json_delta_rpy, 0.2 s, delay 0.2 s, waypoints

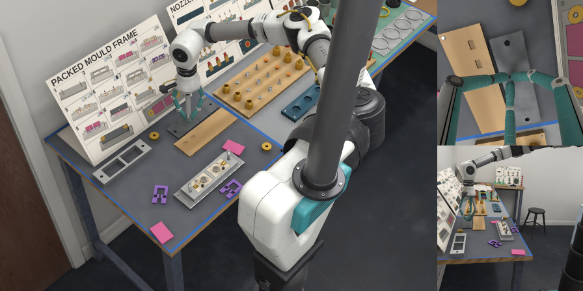R 613 -300 837, 0 1 -100, 72 -69 -1, 4, tips 0 -9 199, 7 4 200, -7 4 200. Base. Camera -283 517 2182, 43 -46 -78, -72 -69 1

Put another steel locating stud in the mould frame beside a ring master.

{"arm": {"position": {"x": -76.1, "y": 65.6, "z": 10.0}, "rotation": {"roll": 1.3, "pitch": 1.7, "yaw": 5.5}, "grip": 0.00, "thumb": {"thumb_x": 0.0, "thumb_y": 3.2, "thumb_z": -1.6}, "index": {"index_x": -5.1, "index_y": -2.8, "index_z": -1.7}, "middle": {"middle_x": 4.4, "middle_y": -2.4, "middle_z": -2.6}}, "base": {"forward": 0.1, "left": -0.1, "turn_left": 0.0}}
